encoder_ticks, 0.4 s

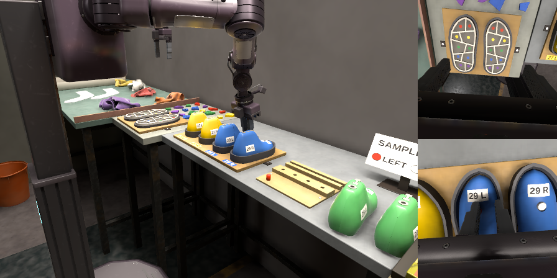R joints 87 33 -114 85 -56 -9 -39, 556 -172 70, 21 1 -98, 1 -100 -1, 22. L joints 143 51 -142 97 -79 29 124, 480 359 328, 0 0 -100, 0 -100 0, 110. Torso joints 869. Base. Camera -177 -926 430, 55 76 -35, 81 -59 0
3043,2426,752,3013,1406,1945,1606,22,3673,2624,429,3151,1145,2381,3462,110,869,0,0,2048

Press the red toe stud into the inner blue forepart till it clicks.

3057,2439,762,3039,1376,1939,1639,22,3679,2627,429,3156,1141,2381,3462,110,868,0,0,2048
